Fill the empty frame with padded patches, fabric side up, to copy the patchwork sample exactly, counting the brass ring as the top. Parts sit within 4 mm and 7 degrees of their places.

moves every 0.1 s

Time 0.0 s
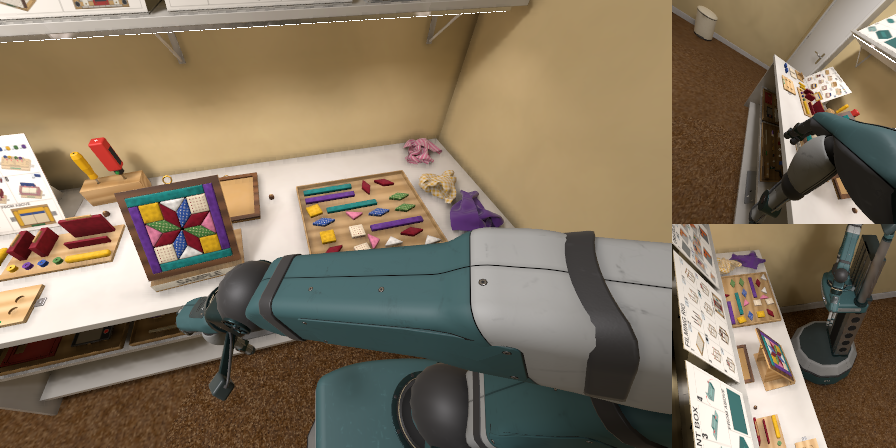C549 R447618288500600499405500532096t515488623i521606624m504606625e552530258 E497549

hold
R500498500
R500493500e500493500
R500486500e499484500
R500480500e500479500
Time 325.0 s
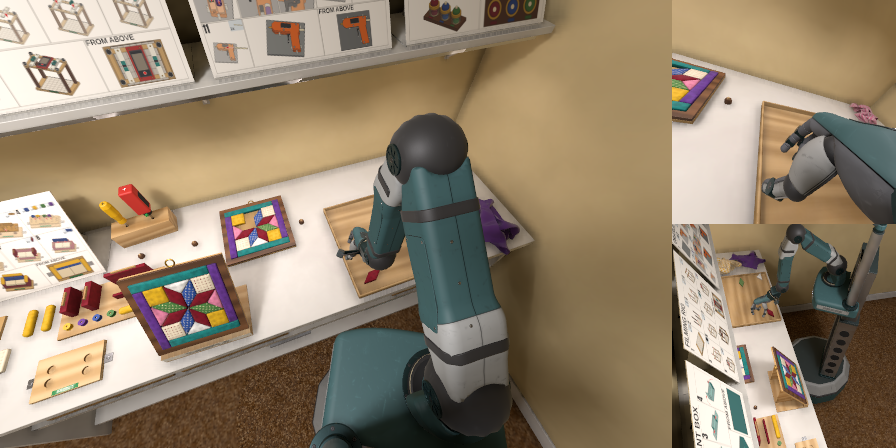C556 R511694357467594506517500598030t515516625i515578625m507543574e528558318 E509556

R534501492502516508500
R533501492502516508500
R533501491503516508500
R534502491503516507500
R534502492504516507500
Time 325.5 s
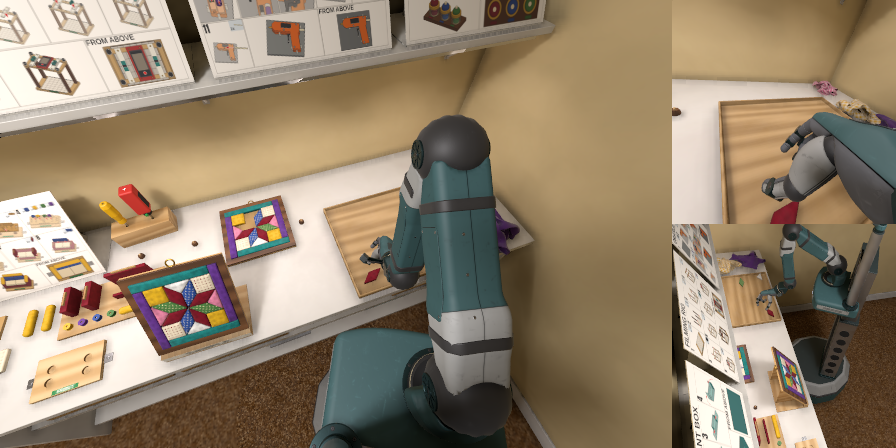C556 R528694353458588522547500588030t515516625i515578625m507543574e538562323 E509556

R532503493504516507500
R530505494504515507500
R527507496504513505500
R524509494504511504500
R521512491504510504500
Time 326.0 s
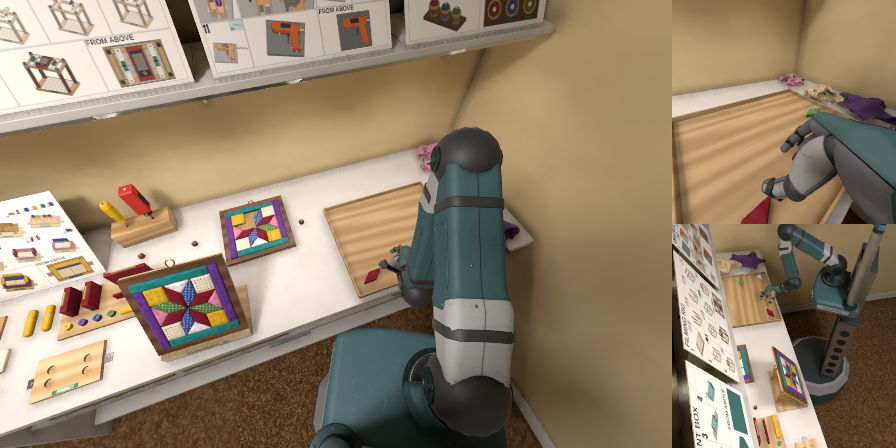C556 R542698350456580540567500574030t515516625i515578625m507543574e549571330 E509556

R515514492503507503500
R510515496501504501500
R505510499501502500500
hold
R501500499500500500500
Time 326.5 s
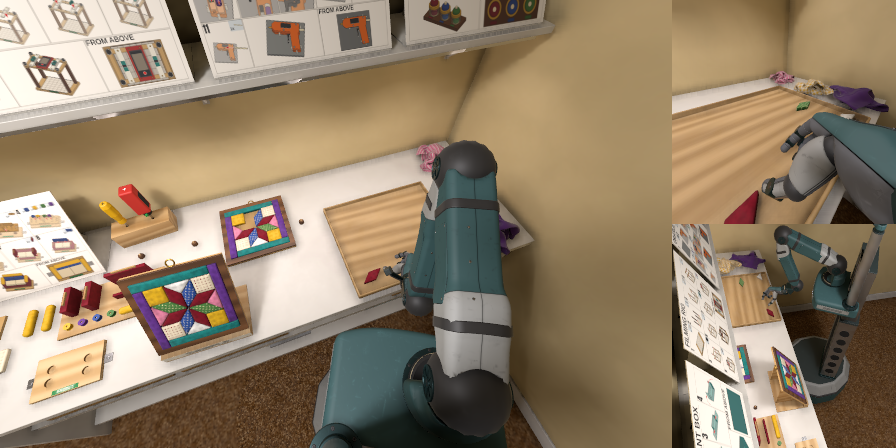C556 R546703349457579544571500570030t515516625i515578625m507543574e553581334 E509556

hold
R500500500
hold
R500503500
R500509501
R500513501
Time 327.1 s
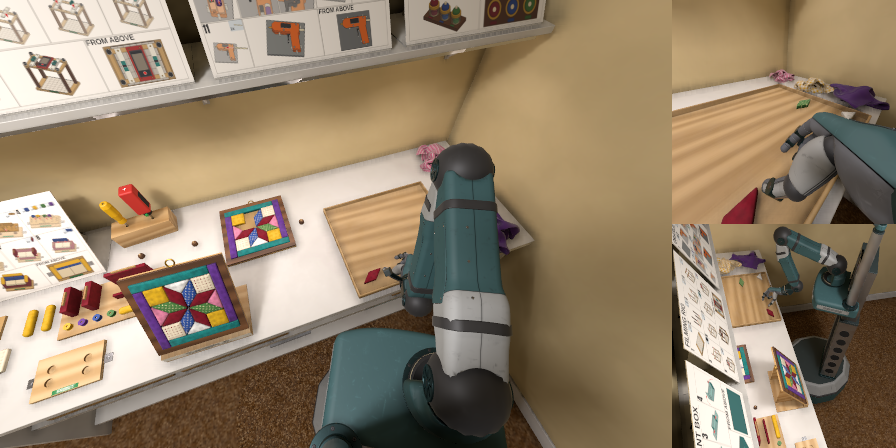C556 R546704349457579544571500570030t515516625i515578625m507543574e553582335 E509556

R500514501
R498510501
R495504504500498500500
R491500507500497500500
R488500510500496500500
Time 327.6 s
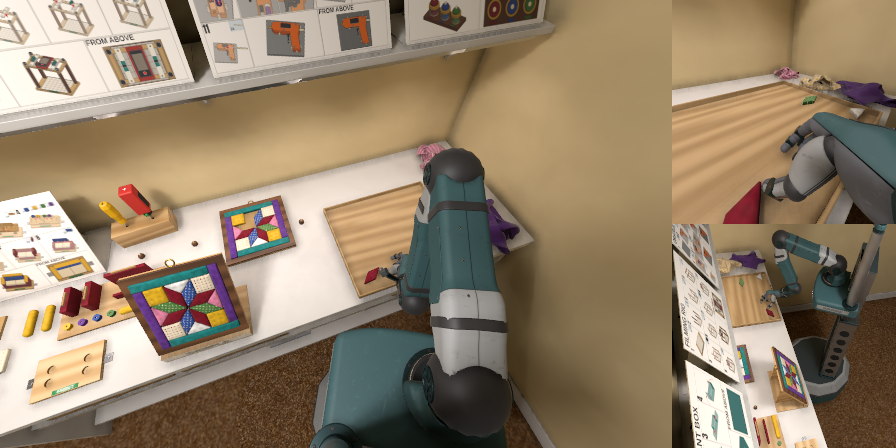C556 R543709351455579542569500573030t515516625i515578625m507543574e551586336 E509556

R486500511500495500500
R484500510500495500500
R483500507500495500500
R484499505500495500500
R486499503500496500500
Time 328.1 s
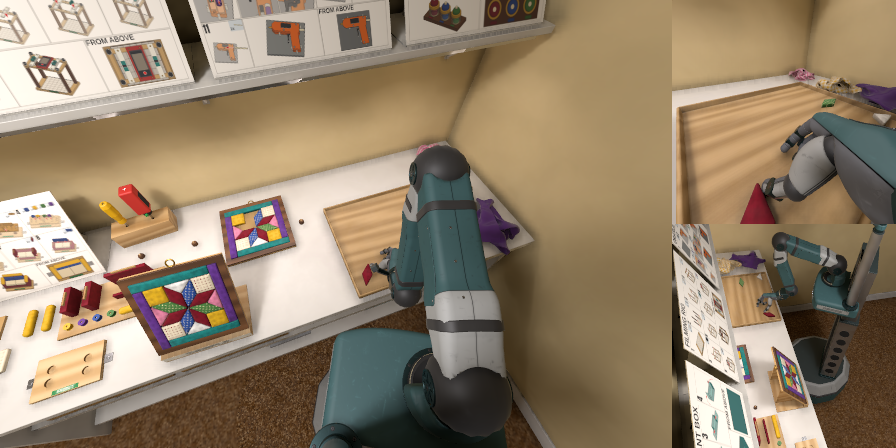C556 R534709355452579538562500578030t515516625i515578625m507543574e544585336 E509556

R489500502500497500500
R493500501
hold
R499500500500500500500
hold
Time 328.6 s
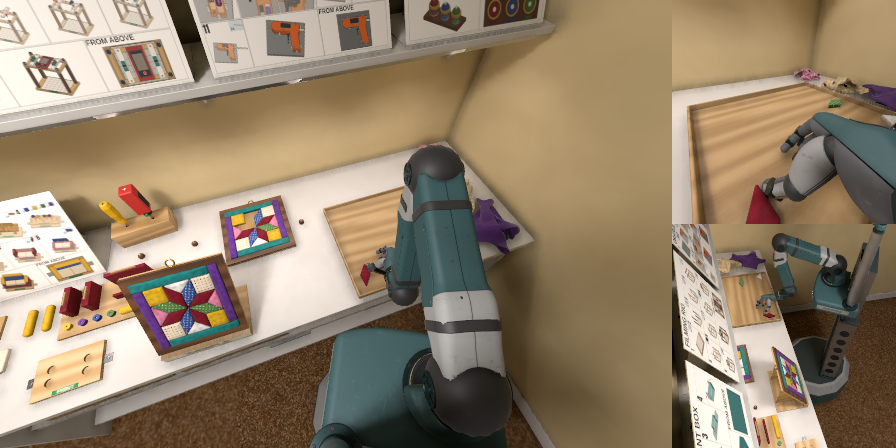C556 R532709356451579537560500580030t515516625i515578625m507543574e542584336 E509556

hold
hold
R502500503
R502500506500501500500
R499499504500500500500
R496499500500499500500
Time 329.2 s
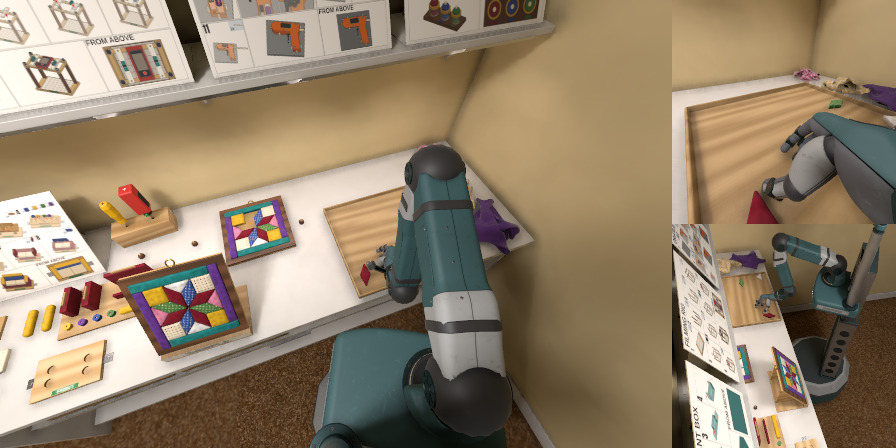C556 R532709357451579537560500580030t515516625i515578625m507543574e542584335 E509556

hold
hold
hold
R499494500
R499487499
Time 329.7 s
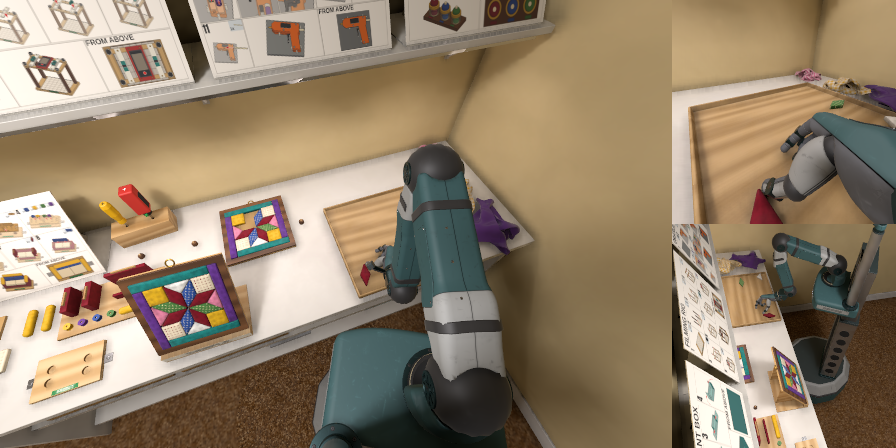C556 R531708357450579537560500580030t515516625i515578625m507543574e541583335 E509556

R498482495501500501500
R496481490
R493486482502500503500
R489494475503499505500
R487501475504499505500
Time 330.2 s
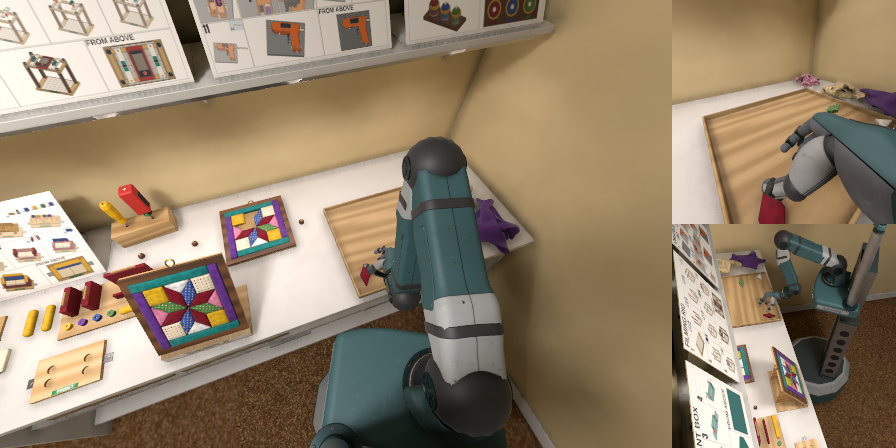C556 R528700349447575539559500580030t515516625i515578625m507543574e539579333 E509556

R487505479504498505500
R491507482
R496508485501500502500
R499505491
hold
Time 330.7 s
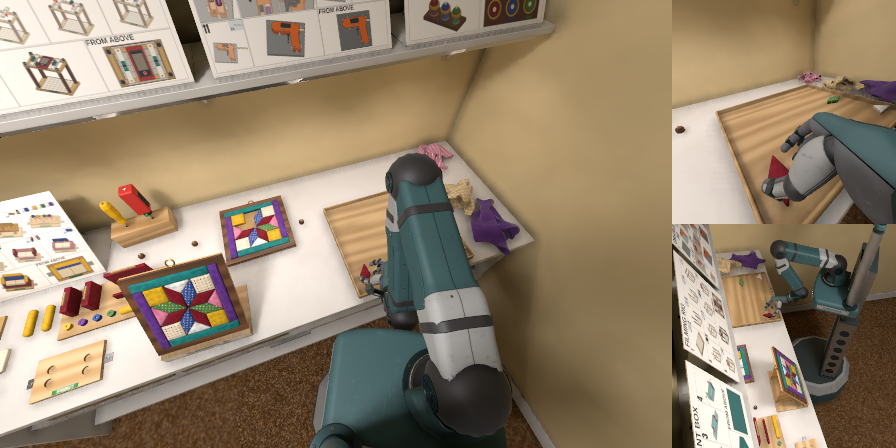C556 R524703341443571541558500581030t515516625i515578625m507543574e534590337 E509556

R500500500500500500500
hold
R500501500
R500506500
R499512500
R500514500
R500512500
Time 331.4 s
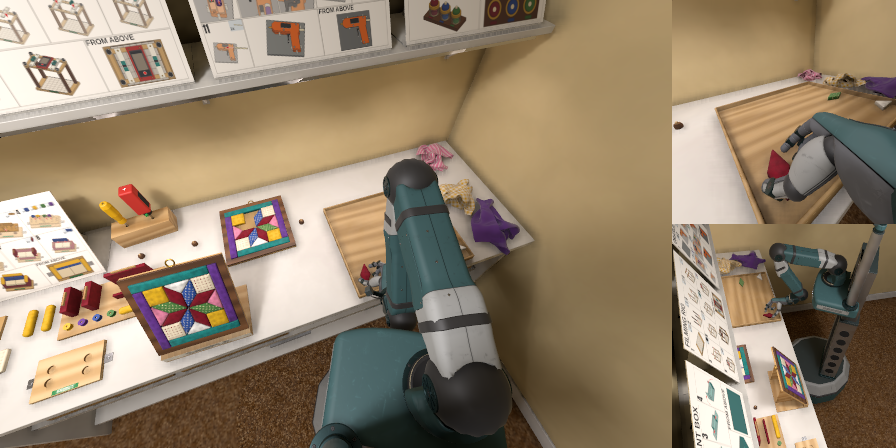C556 R524707341443571541558500581030t515516625i515578625m507543574e534595338 E509556

R500507500
hold
hold
Rt500507500i500495500
hold
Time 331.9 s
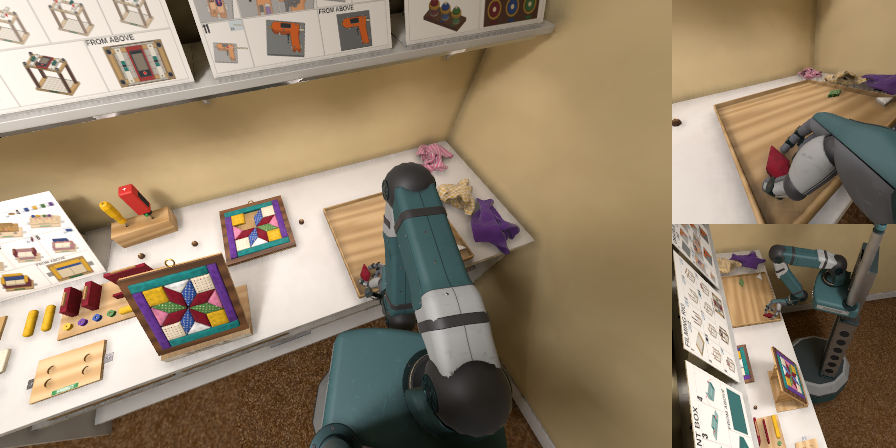C556 R524709341443571541558500581025t515520625i515575625m507543574e534597338 E509556

Rt500506500i500496500
Rt500505500i500496500
Rt500502500i500498500
Rt500504499i500495499m500500497
hold
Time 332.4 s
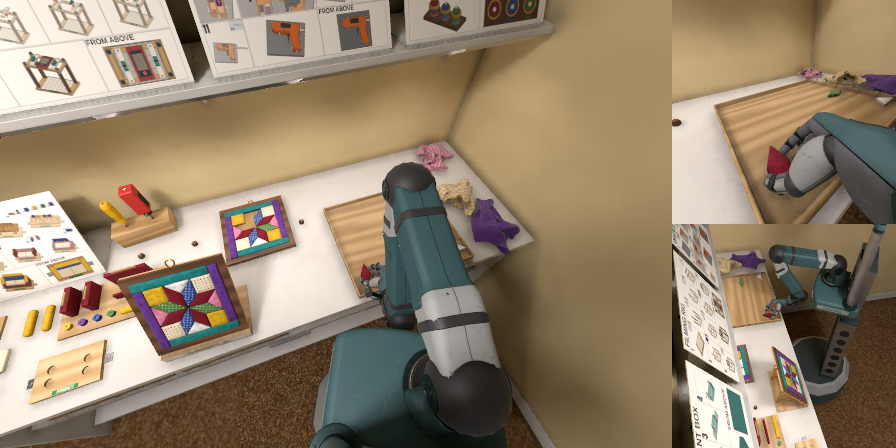C556 R524709341443571541558500581020t515523625i515573625m507544573e534597338 E509556

Rt500506499i500494499m500500497
Rm500500497
Rm500500497
Rm500500497
R500499500
R500493500
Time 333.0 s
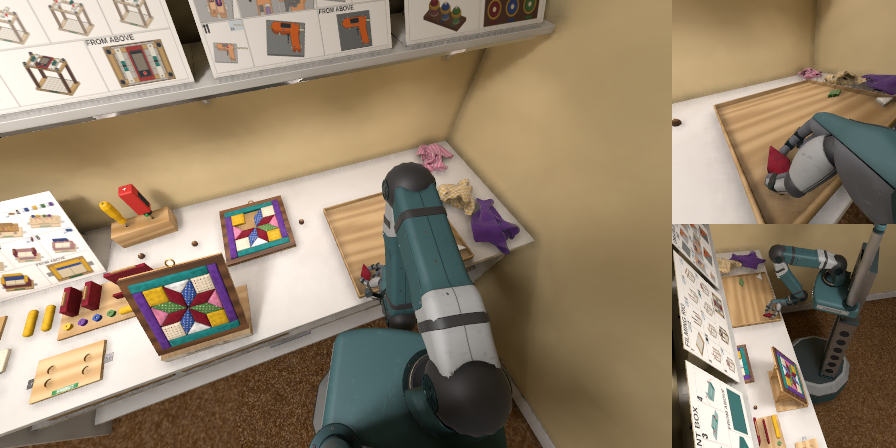C556 R524709341443571541558500581020t515524624i515573625m507544568e534597338 E509556

R500486501
R497481507500499500500
R492478514500498500500
R481477516500495500500m500501499
R470478515500491499500
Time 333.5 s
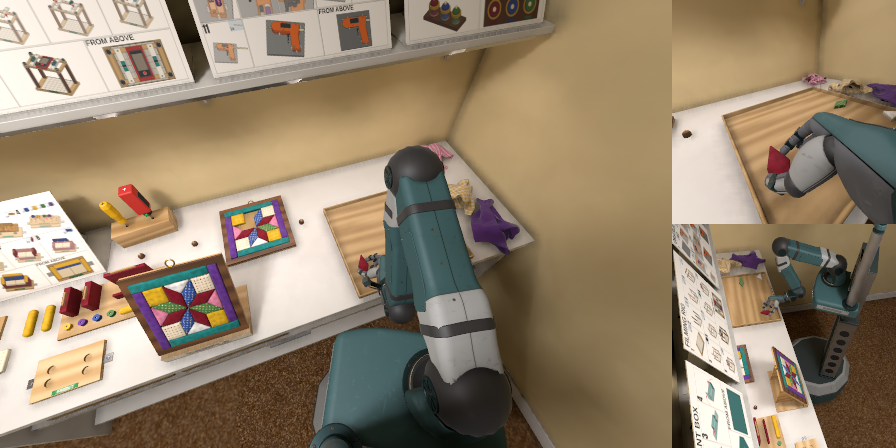C556 R522700345442571540556500583020t515524624i515573625m507544567e531582333 E509556

R460485516499489499500
R454492517499488499500
R452497520499488499500
R453499523500489499500
R453499524500490499500
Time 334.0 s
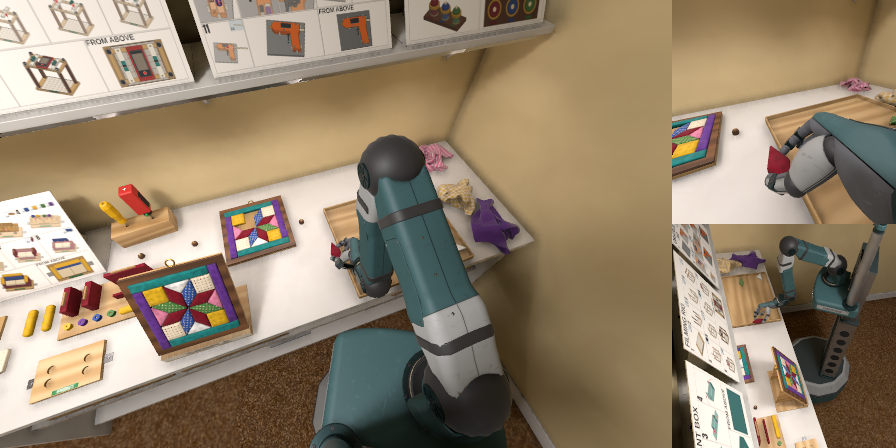C556 R496694356436573525536500593020t515524624i515573625m507545567e518571325 E509556

R453499524499491499500
R453499524500492499500
R454499524500493499500
R454499524500493499500
R454499524500493499500
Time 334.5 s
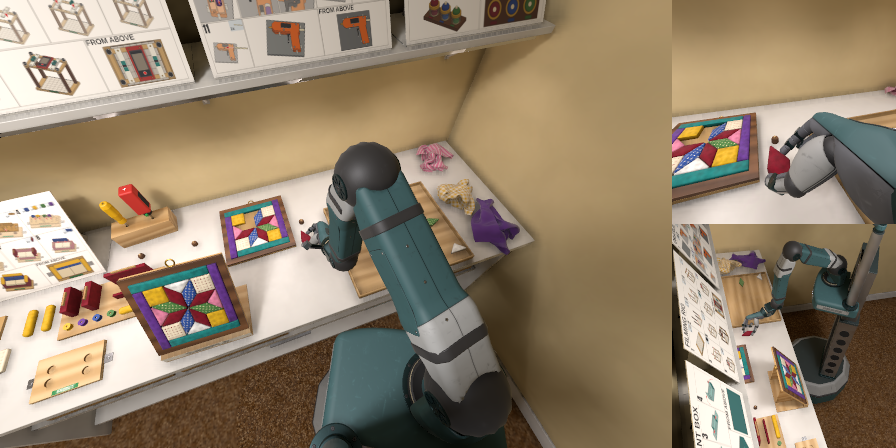C556 R471694369434574515522500598020t515524624i515573625m507545567e509570320 E509556

R454500524500494499500
R454500524500494499500
R454499525500495499500
R454499524500495499500
R455499524500495499500
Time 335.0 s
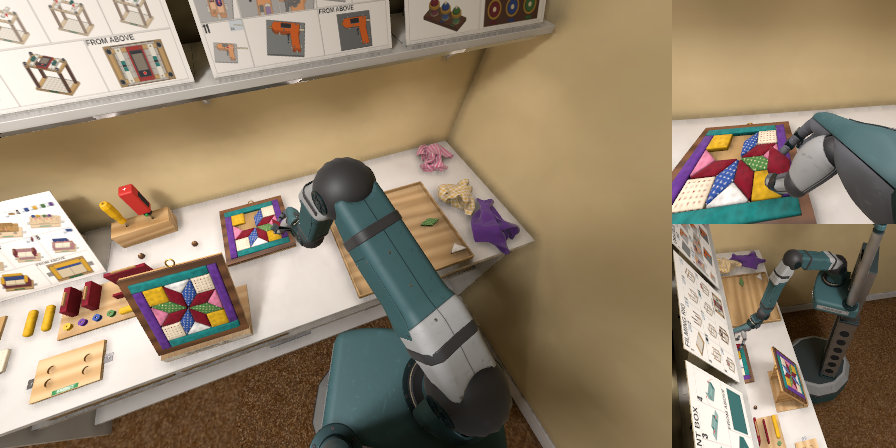C556 R445694382435576507511500599020t515524624i515573625m507545567e500577319 E509556

R456500524500496499500
R458502523500496500500
R462503521500497500500
R468506518500497499500
R473509516
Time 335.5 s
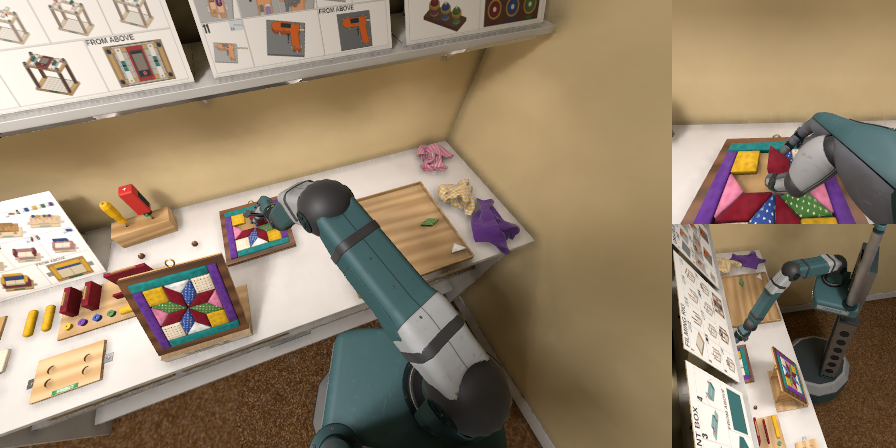C556 R423695394436577502503501600020t515524624i515573625m507545567e494590319 E509556

R480512512501498500500
R487514508
R494514505
R498511503
R501506501
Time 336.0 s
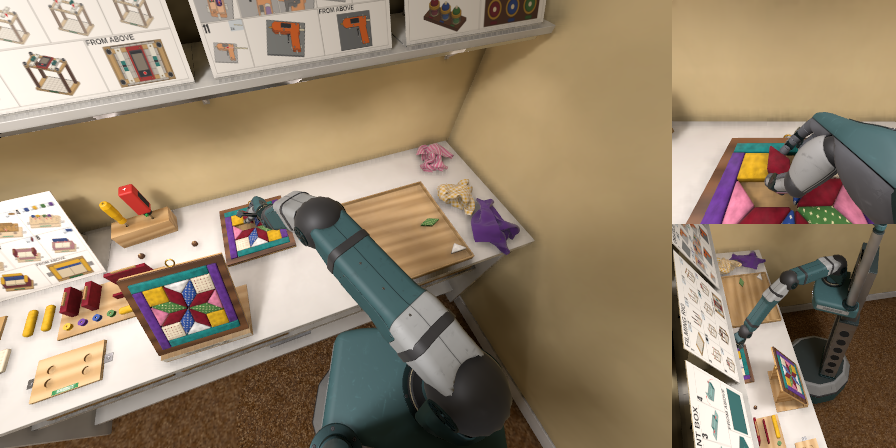C556 R415702398436577501501500600020t515524624i515573625m507545567e491601320 E509556

hold
R501501500
hold
hold
R501504500
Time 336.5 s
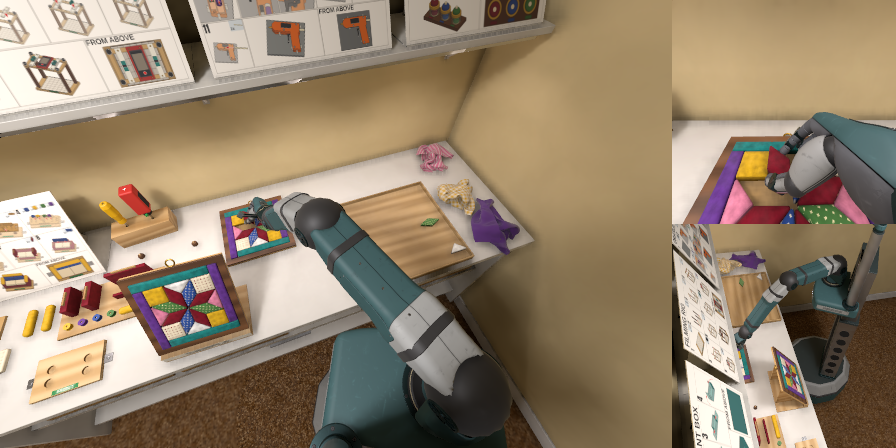C556 R416703398436577501502500600020t515524624i515573625m507545567e491602320 E509556

R501509500
R500510501
R500508500
hold
R501501500500501501500
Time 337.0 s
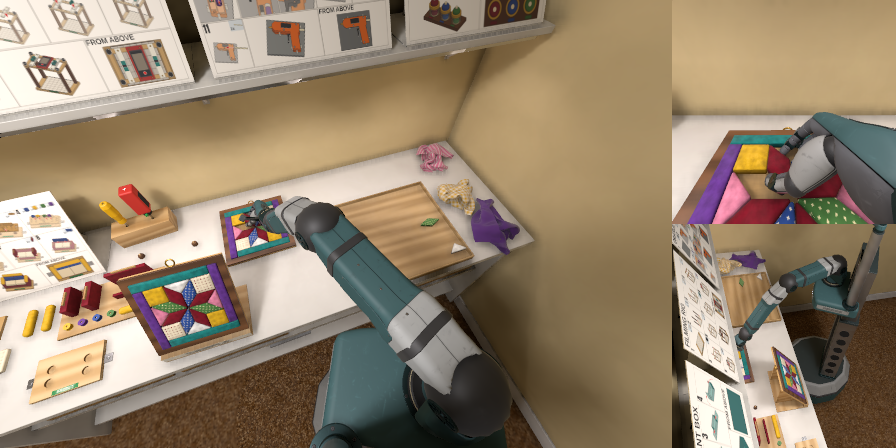C556 R416707398436577501502500600020t515524624i515573625m507545567e491605321 E509556

hold
R500500500500500500500
hold
R500499500
R500499500500500499500
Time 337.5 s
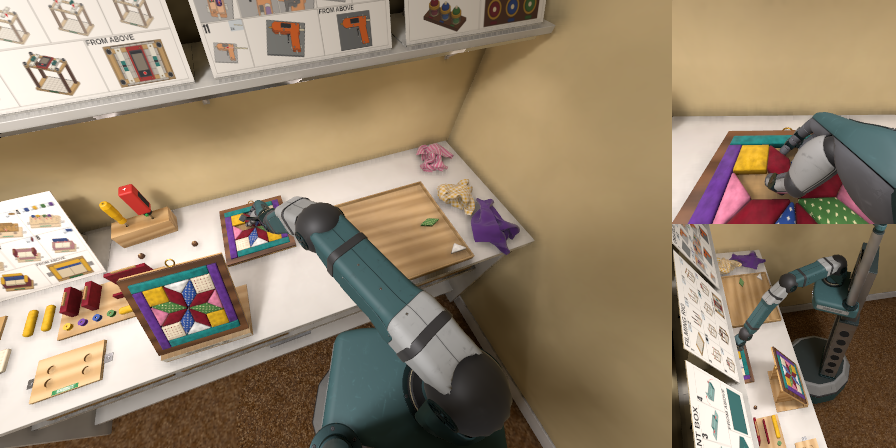C556 R416707398436576501502500600020t515524624i515573625m507545567e491606321 E509556

hold
hold
R500500500500500500500t500504499i501496499
Rt500501500i500499500
Rt500499500i500501500
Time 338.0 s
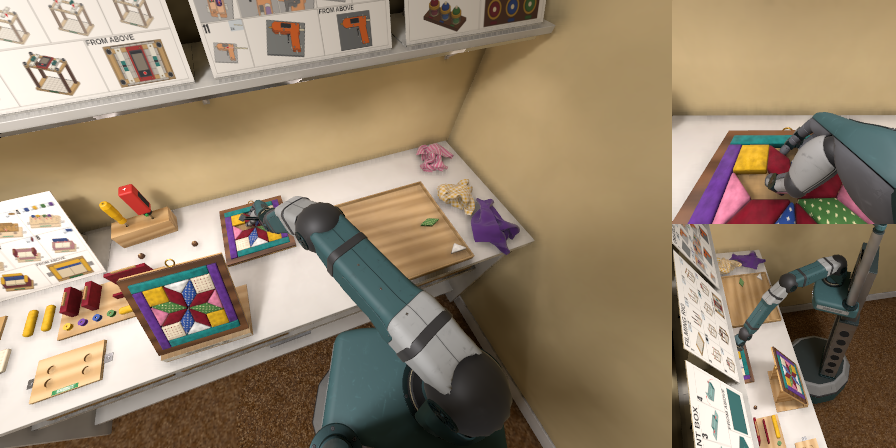C556 R416707398436577501502500600021t515523624i515573625m507545567e491606321 E509556

Rt500497500i500503500
Rt500496500i500503500
hold
Rt500497500i500500501m500499503
R500499500i500499500m500499505
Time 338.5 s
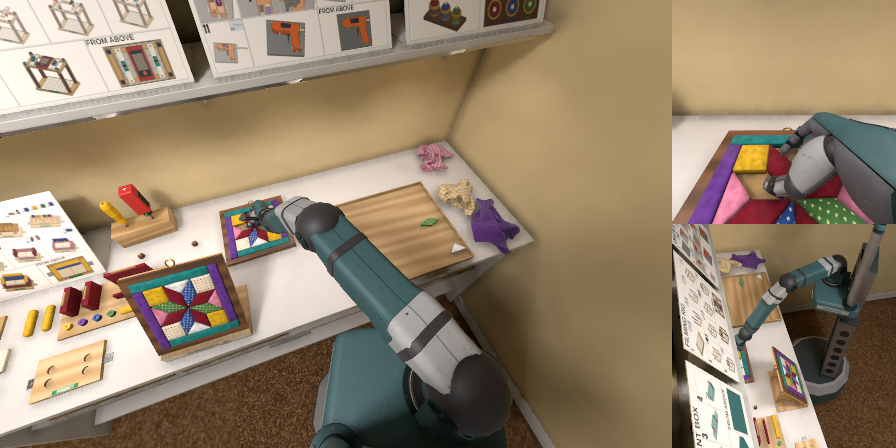C556 R416707398436577501502500600026t514519625i515576625m507544567e491606321 E509556

Rm500500505
Rt501499500i501500500m500500504
Ri500501500
Rm499500502
hold
R500499500t500494500i500506500m500500501
R500493500t500492500i500508500
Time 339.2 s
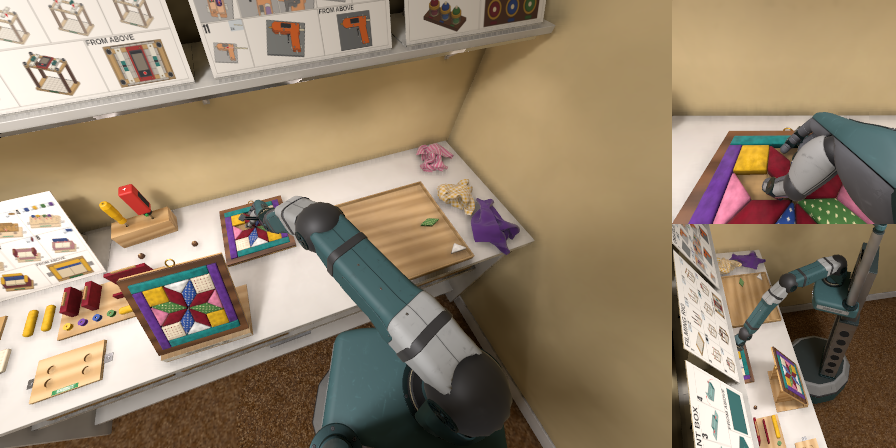C556 R416707398436577501502500600029t515516625i515578625m506544574e491605321 E509556

R502485500
R509478500
R518476500500501499500
R532480499500502498500
R543487499499504497500
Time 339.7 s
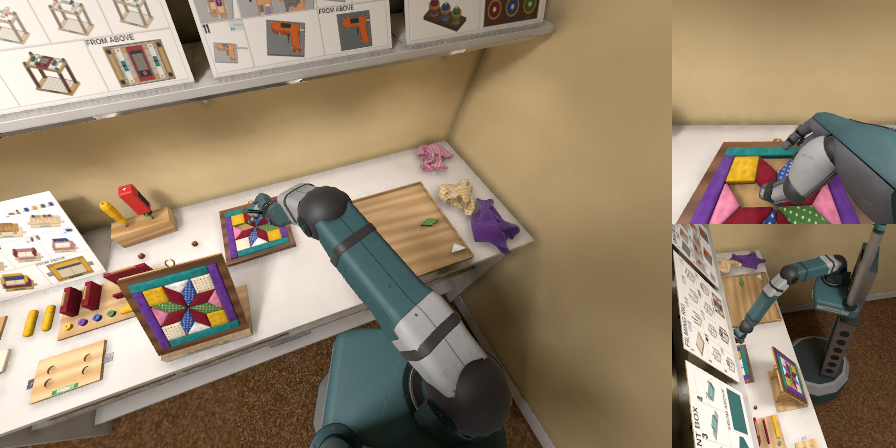C556 R422697398437577502503500600039t515510625i515584625m506544574e495592321 E509556

R550493499499505497500
R553497499500505496500
R554500499500505496500
R555500499499505496500
R555500499499506496500
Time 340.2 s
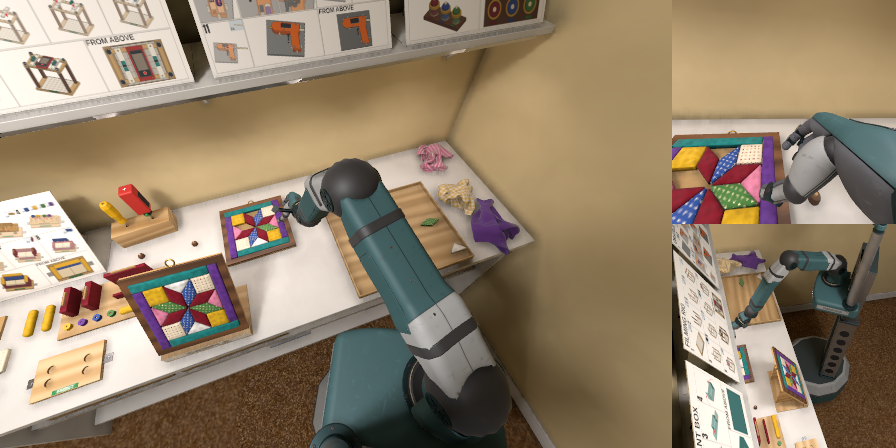C556 R453694397443582508513500599039t515510625i515584625m506544574e506579323 E509556

R555500499499506497500
R555500499499506496500
R556500500499506496500
R555500500499507497500
R555501499499507497500
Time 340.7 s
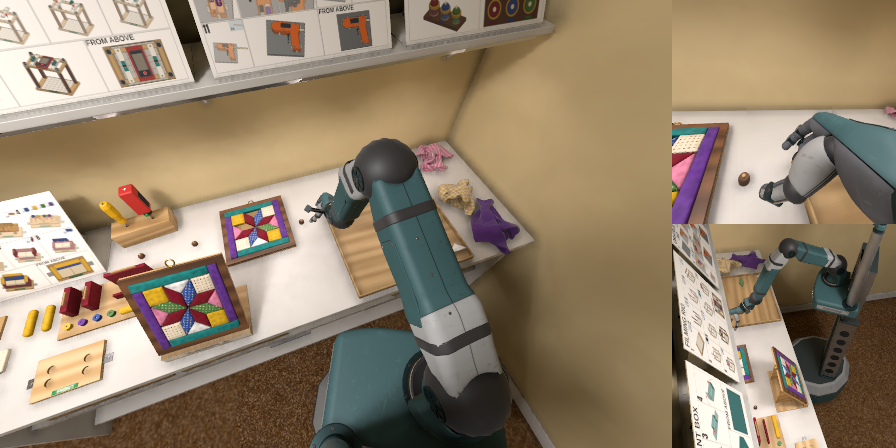C556 R482694396449585513525500597039t515510625i515584625m506544574e518572325 E509556

R555500500499507496500
R555500500499507496500
R556500500499508497500
R556500500498508497500
R556500499498508496500
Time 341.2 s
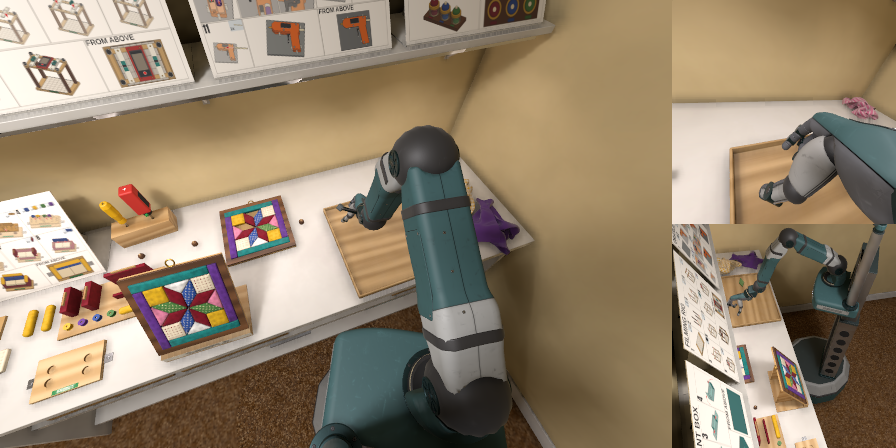C556 R512694396456588518538500592039t515510625i515584625m506544574e533568327 E509556

R556499499499508496500
R556499500499508497500
R556500499498508497500
R556500499498508497500
R557500500498508497500
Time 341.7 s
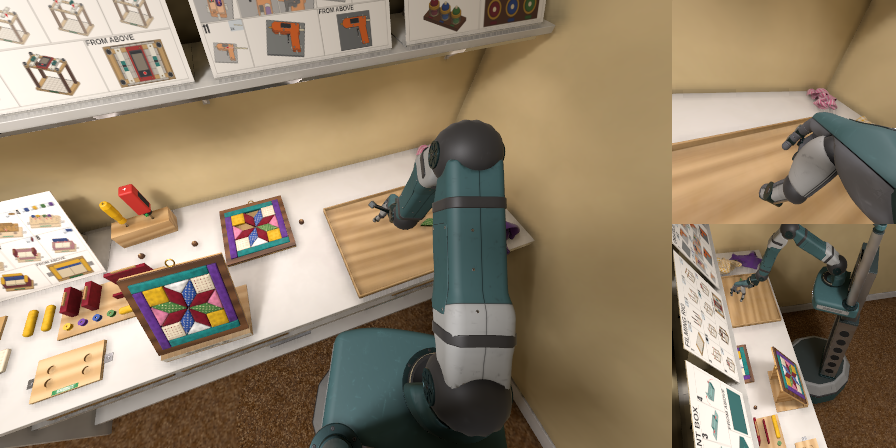C556 R542694395464591521552500585039t515510625i515584625m506544574e548566326 E509556

R557500500498508497500
R557500499498508497500
R556500499498507497500
R555500499498507497500
R551502499498506497500
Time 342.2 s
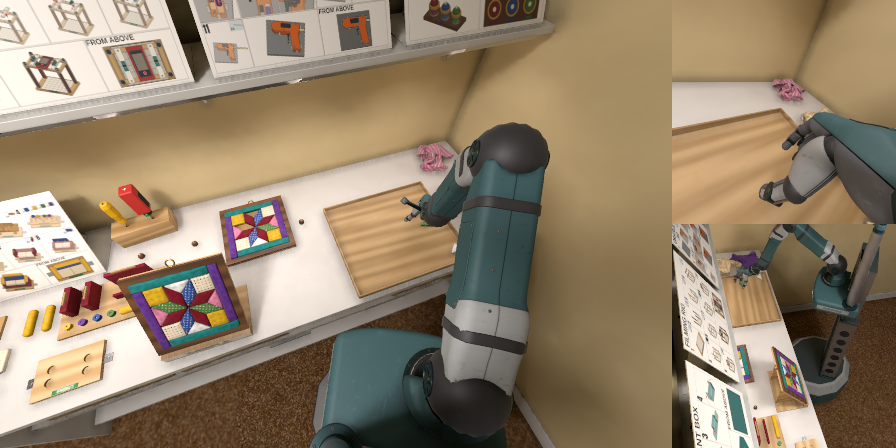C556 R572694395472593523564500577039t515510625i515584625m506544574e562566325 E509556

R547504499498506497500
R539508499499505498500
R531512499499504498500
R521516499
R513516499
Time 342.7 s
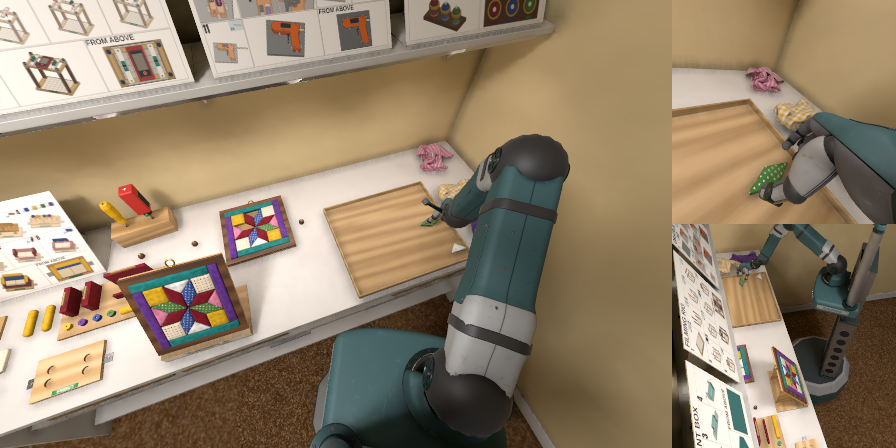C556 R590700395477595522569500572039t515510625i515584625m506544574e571571325 E509556

R506510499
hold
R501500499500500500500
hold
R500501500
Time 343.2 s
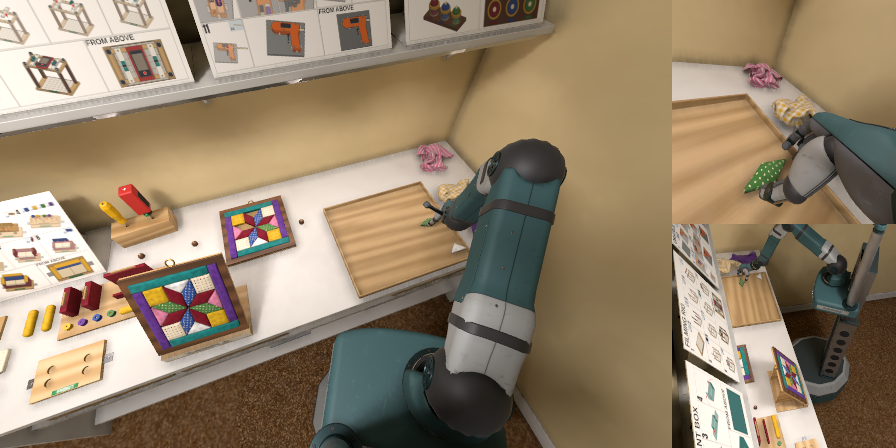C556 R592703395477595522570500572039t515510625i515584625m506544574e573574326 E509556

R499506500
R499512499
R499513500
R500512499
R501507494
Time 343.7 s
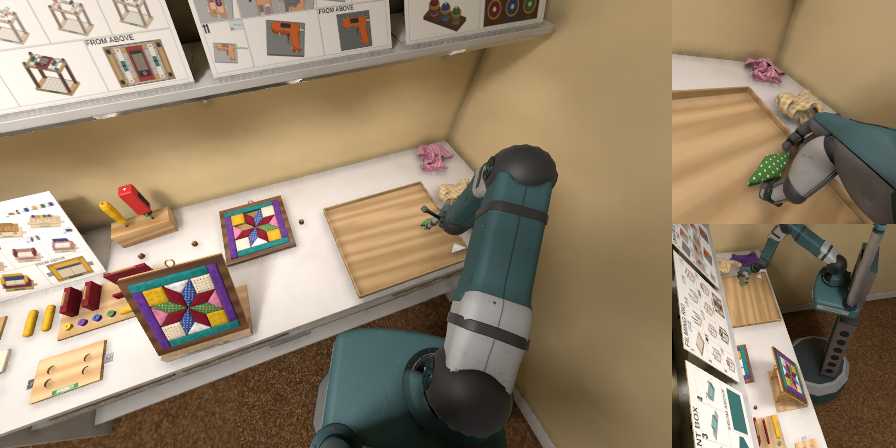C556 R591708394477595522570500572039t515510625i515584625m506544574e573578328 E509556

R502502489500501500500
R502500484500502500500
R501500480500502500500
R498500479
R495500479
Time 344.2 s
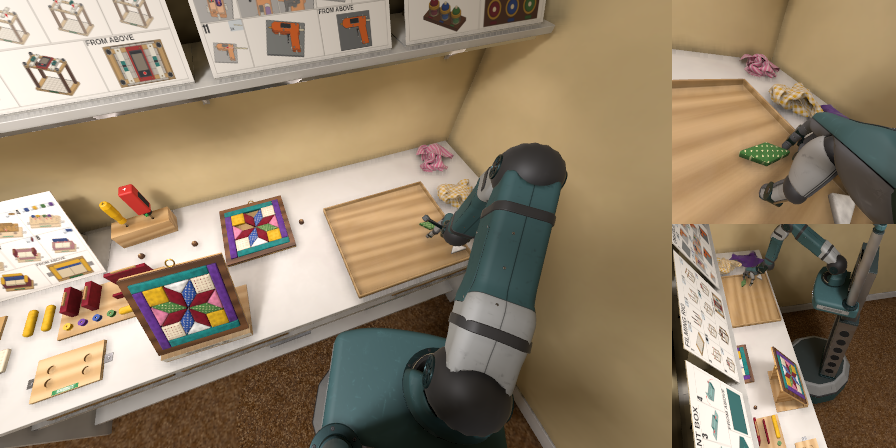C556 R591708385478595523571500570039t515510625i515584625m506544574e575576326 E509556

R492500480
R490500482
R488500485500499500500
R487500487
R488500491500498500500
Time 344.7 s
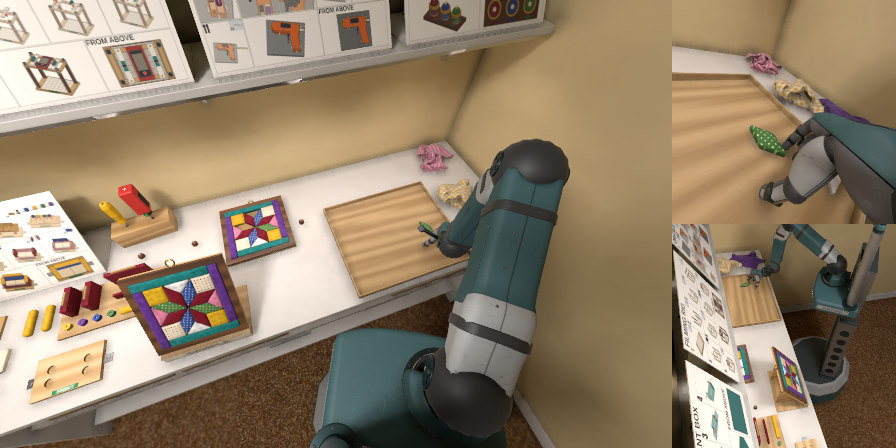C556 R585708375478595523570500571039t515510625i515584625m506544574e573573325 E509556

R491500494
R495500497
hold
hold
hold
R500493500
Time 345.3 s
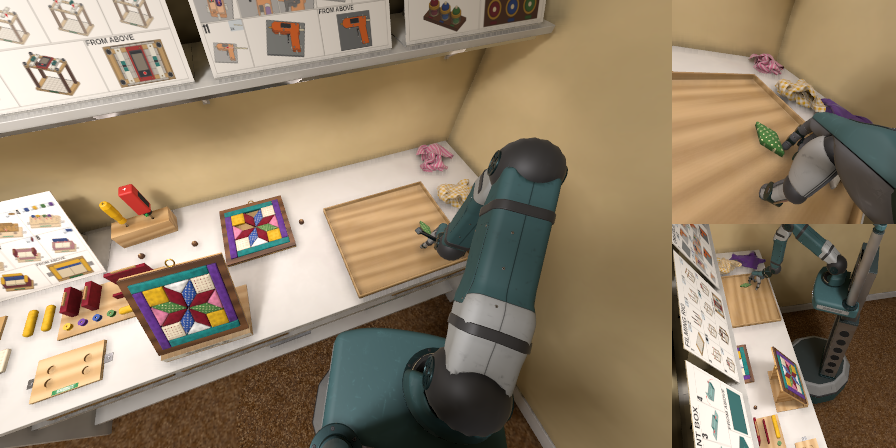C556 R583708374477595522570500572039t515510625i515584625m506544574e572573326 E509556

R500486501t500507500i500495500
R500481506500501501500
R501481513501501502500i500495500
R502488521502502502500t500504500i500495500
R502497525502502502500t500503500i500495500
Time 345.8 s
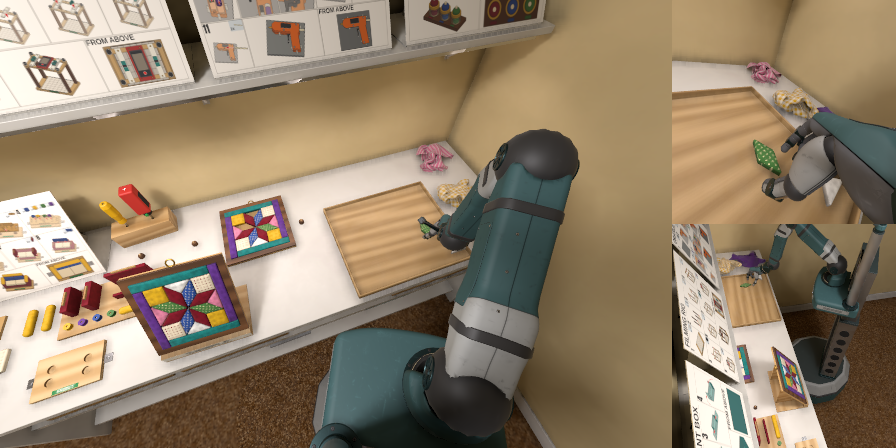C556 R584700380476594524571500570029t515517625i515578625m506544574e571567323 E509556

R501504521502501502500t500501500i500497500
R501507514502501501500t501505499i501495499m500500497
R500506507t500502500i500497500m500500499
R500502503t500501500i500501500m500500501
Rt500499500
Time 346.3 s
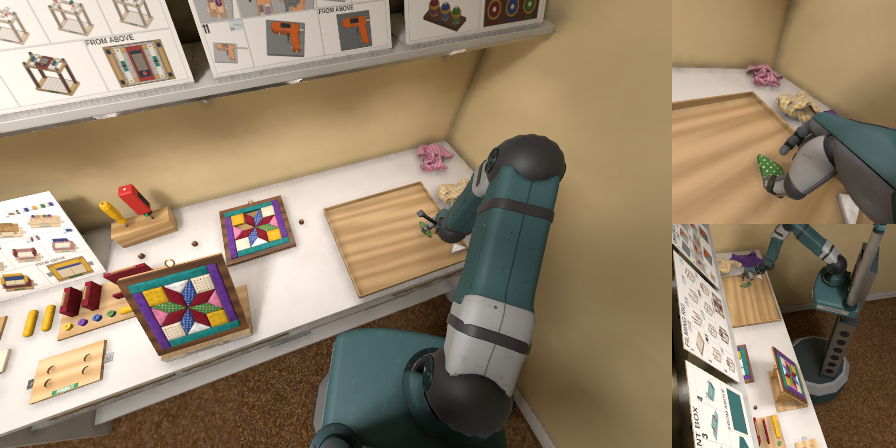C556 R584702387474593527572500569023t515520624i515573625m506543573e570571325 E509556

Rt500499500i500501500
R500501499
R500506499
R500512500
R500514500
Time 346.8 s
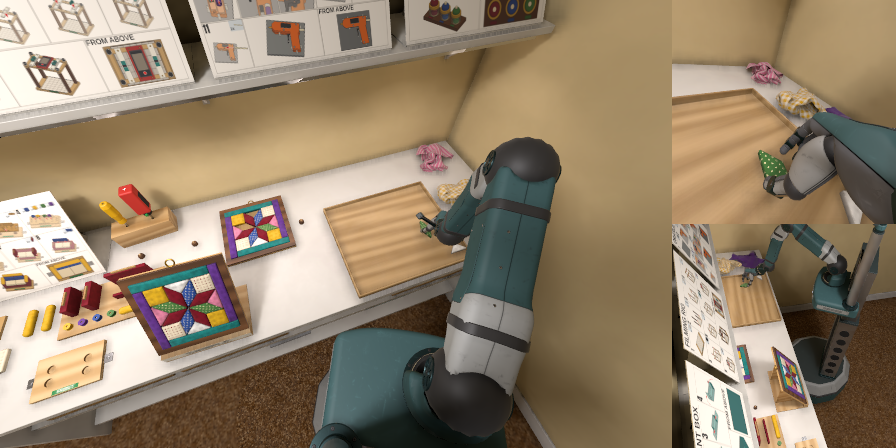C556 R584706387474593527572500569024t515520624i515574625m506544574e571573326 E509556

R500512500
R500506500
hold
hold
Rt500505500i500496500
hold
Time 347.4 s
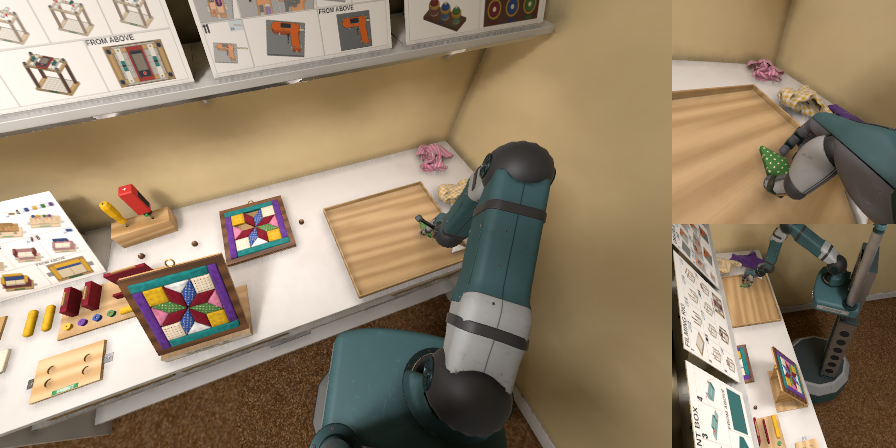C556 R584708387474593527572500569023t515521624i515573625m506544574e571576328 E509556

Rt500505500i500496500
Rt500504500i500496500
Rt500499500i500501500
Rt500503499i500497499m500500499
Rt500504499i500495499m500500497
Rt500505499
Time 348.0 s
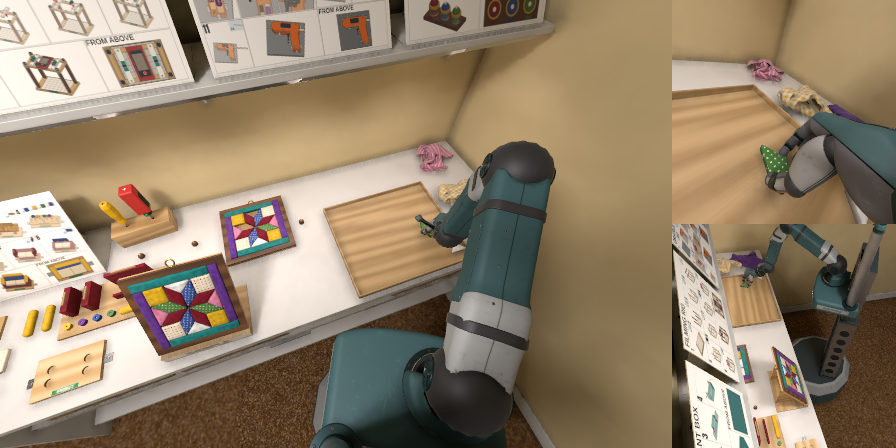C556 R584708387474593527572500569017t515525624i515570625m507544573e571576328 E509556

Rm500500497
Rm500500497
Rm500500497
Rm500500497
hold
R500496500
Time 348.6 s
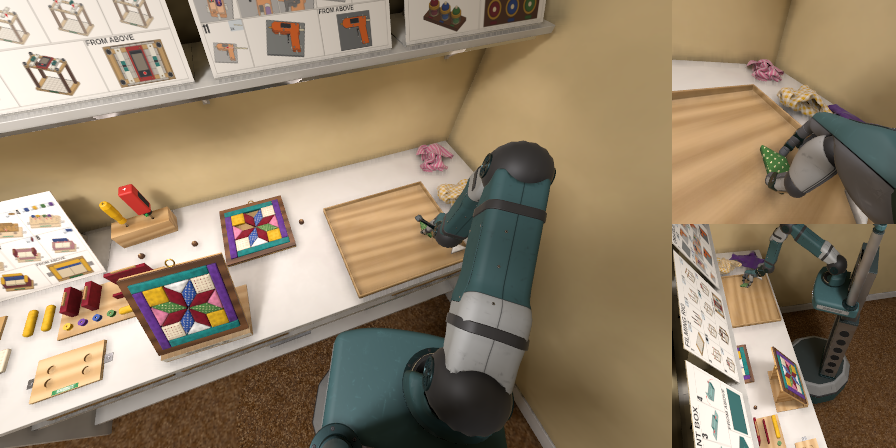C556 R584708387474593527572500569017t515525624i515569625m507544567e571576328 E509556

R500489500
R498482500
R494475500500499500500
R483474500500497500500
R468478500499493500500
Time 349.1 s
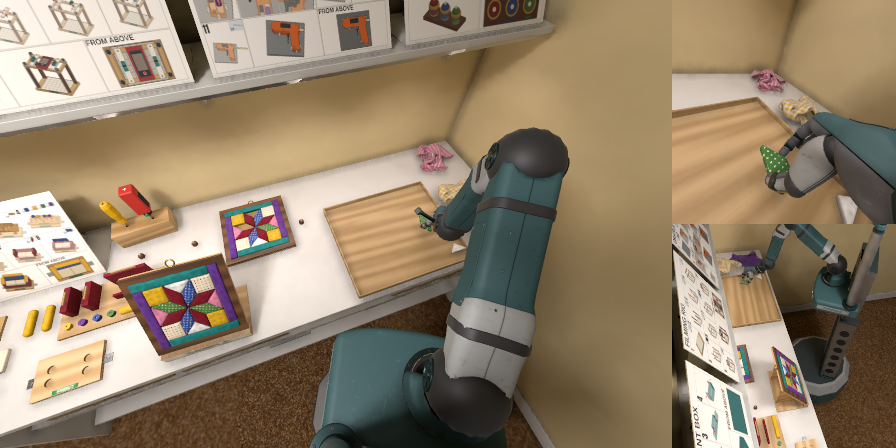C556 R579697387473593526569500572017t515525624i515570625m507544567e568567324 E509556

R456485502499491500500
R450492502500489500500
R446497501500488500500
R445499502499488500500
R445500502499488500500
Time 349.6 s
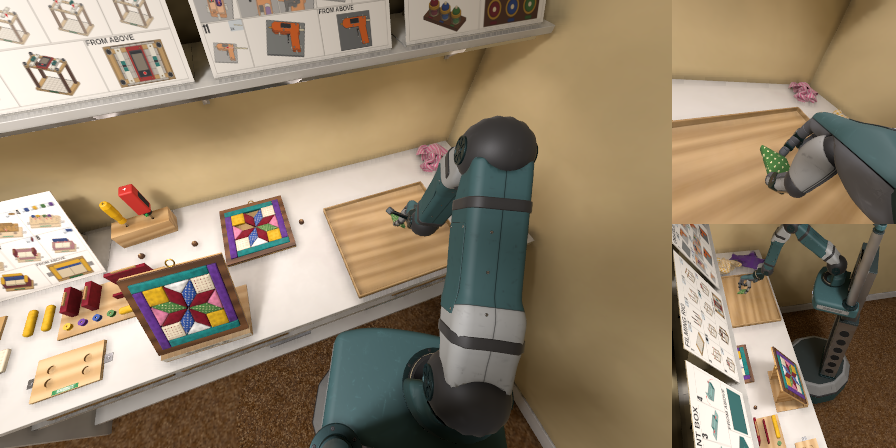C556 R555694387470593520555500584017t515525624i515569625m507544567e554562324 E509556

R444500502500487500500
R444500501500487500500
R444500501500488500500
R444500501500488500500
R444499501500488500500
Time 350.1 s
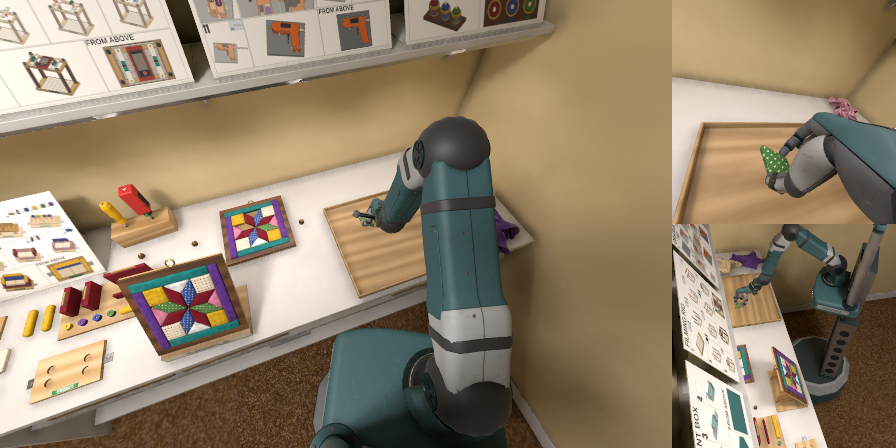C556 R523694388467594511532500595017t515525624i515569625m507544567e539563324 E509556

R444499501500488500500
R444500501500488500500
R444500501500488500500
R445499501499489500500
R445499500500489500500
